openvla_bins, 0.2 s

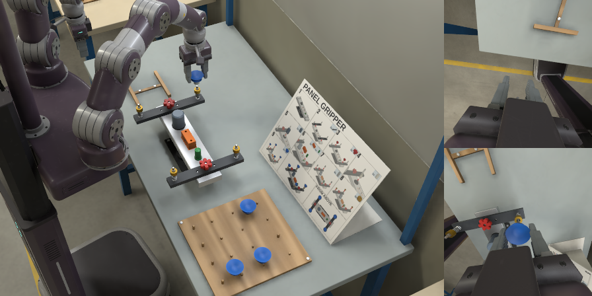R -85 -241 1914, 0 67 74, 92 -29 27, 47. L -494 -348 2032, 0 67 74, 39 69 -61, 37. Base. Camera 1448, 0 -67 -74

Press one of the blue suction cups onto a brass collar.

128 129 131 128 128 128 100 128 128 128 128 128 128 100 128 128 128
